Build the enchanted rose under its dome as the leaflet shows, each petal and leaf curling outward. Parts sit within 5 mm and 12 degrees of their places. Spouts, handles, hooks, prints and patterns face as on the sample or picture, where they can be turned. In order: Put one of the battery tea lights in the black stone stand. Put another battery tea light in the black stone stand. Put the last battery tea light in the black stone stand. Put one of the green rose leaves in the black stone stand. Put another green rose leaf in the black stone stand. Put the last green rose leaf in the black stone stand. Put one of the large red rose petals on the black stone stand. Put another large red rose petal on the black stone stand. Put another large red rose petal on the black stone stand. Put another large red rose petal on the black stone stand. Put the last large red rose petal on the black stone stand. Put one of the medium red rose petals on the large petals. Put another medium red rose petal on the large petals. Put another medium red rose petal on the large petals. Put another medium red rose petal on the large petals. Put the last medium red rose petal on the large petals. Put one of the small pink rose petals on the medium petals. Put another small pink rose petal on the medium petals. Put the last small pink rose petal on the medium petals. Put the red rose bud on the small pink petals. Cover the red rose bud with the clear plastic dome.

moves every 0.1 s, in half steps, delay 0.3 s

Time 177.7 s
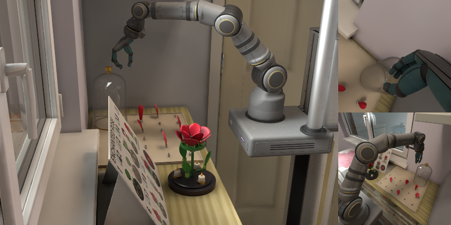C521 R462611645521597512402522498018t513525603i518555605m503556605e553562624

R513654489t501509498i500493498m500496499
R506640497t500501500i500499500m500499500
R503612499t500505499i500497500m500498500
R502580501500500500500t499498501i500502501m500501500
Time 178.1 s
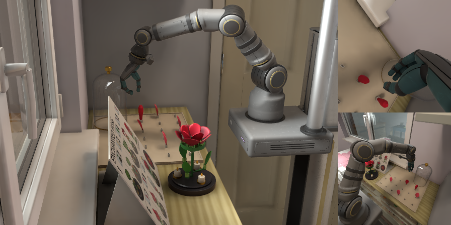C521 R470635639530593520406532489014t513526604i517552605m503552605e554563619

R500546500
hold
hold
hold
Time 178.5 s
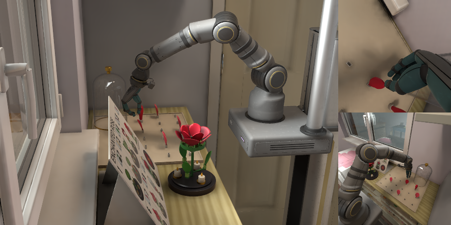C521 R471656638531593521407534488008t513529604i518550605m503550605e548568618

hold
R505508503
R510518506
R513528510
R511528509
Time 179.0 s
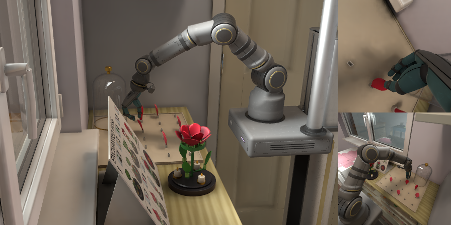C521 R471658638531593521407533488010t513528605i518551605m503551605e547569618

R508520507
hold
hold
Rt500503500i500497500m500498500
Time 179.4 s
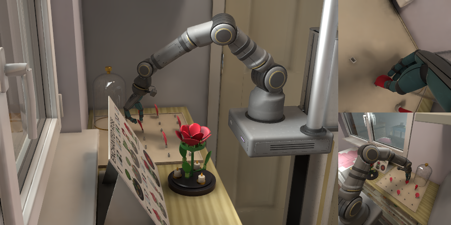C521 R472662639530593521406533488010t513528605i518551605m503551605e547569618

R499500502t500505500i500495500m500496500
Rt500505500i500495500m500496500
Rt500505500i500494500m500496500
Rt500505500i500495500m500496500
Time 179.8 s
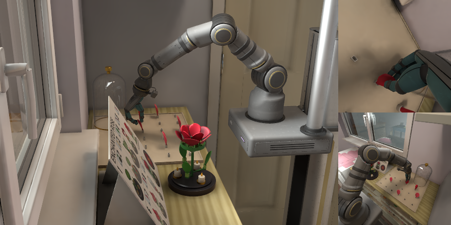C521 R473663640531593521407533488008t513529605i518550605m503550605e547569618

Rt500501500i500497500m500495501
Rt500503499i500497499m501500500
Rt501508497i500494498m501500499
Rt501513495i499493497m500499498
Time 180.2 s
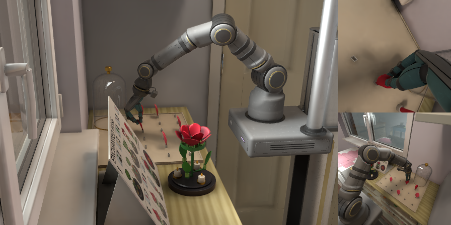C521 R473663640530593521406533488000t513533605i518545606m503545606e547569618

Rt501513495i499492497m500497498
R500498500
R500492500
R497484501t501511496i499491496
